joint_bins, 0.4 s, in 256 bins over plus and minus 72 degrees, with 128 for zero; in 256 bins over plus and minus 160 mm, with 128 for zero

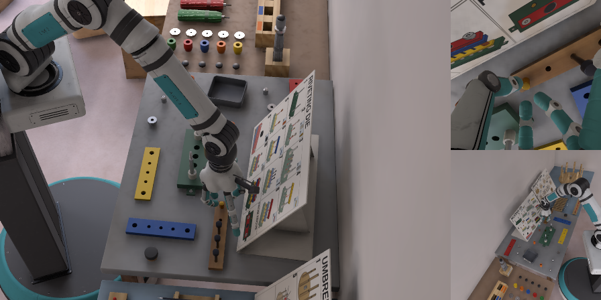R joints 46 42 98 0 40 152, 446 -400 56, 0 0 -100, -95 30 0, 23, tips 0 -20 147, 113 -37 129, 11 15 146, -12 16 147, -113 -37 129. Torso joints 686. Base. Camera 191 -1216 1346, 19 59 -79, 95 -31 0

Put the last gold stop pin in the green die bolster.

128 132 127 128 125 128 25 128 132 128 128 128 128 126 125 128 131 125 128 128 128 128 128 128 128 128
